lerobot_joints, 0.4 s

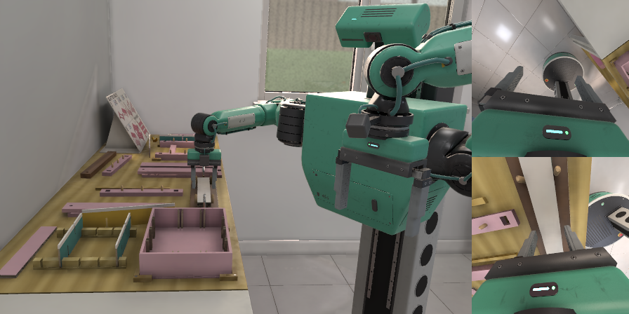R joints 95 132 -100 137 -96 88 -51, 190 -547 49, 1 1 -100, -83 56 0, 57. L joints -22 135 39 122 130 -75 51, 433 251 275, 0 0 -100, 0 -100 0, 110. Torso joints 518. Base. Camera 964 573 506, -61 -75 -25, -78 62 4
{"right_j1.pos": 95.0, "right_j2.pos": 132.3, "right_j3.pos": -100.0, "right_j4.pos": 136.6, "right_j5.pos": -96.3, "right_j6.pos": 87.6, "right_j7.pos": -51.4, "right_grip.pos": 52, "left_j1.pos": -21.6, "left_j2.pos": 135.2, "left_j3.pos": 38.6, "left_j4.pos": 122.4, "left_j5.pos": 130.0, "left_j6.pos": -75.4, "left_j7.pos": 51.0, "left_grip.pos": 100, "t1.pos": 517.7, "forward.pos": 0.0, "left.pos": 0.0, "turn_left.pos": 0.0}

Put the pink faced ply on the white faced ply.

{"right_j1.pos": 96.2, "right_j2.pos": 125.0, "right_j3.pos": -90.4, "right_j4.pos": 134.9, "right_j5.pos": -88.7, "right_j6.pos": 95.3, "right_j7.pos": -46.1, "right_grip.pos": 52, "left_j1.pos": -21.9, "left_j2.pos": 135.3, "left_j3.pos": 38.5, "left_j4.pos": 122.5, "left_j5.pos": 129.8, "left_j6.pos": -75.1, "left_j7.pos": 51.1, "left_grip.pos": 100, "t1.pos": 520.1, "forward.pos": -0.1, "left.pos": -0.1, "turn_left.pos": 0.0}
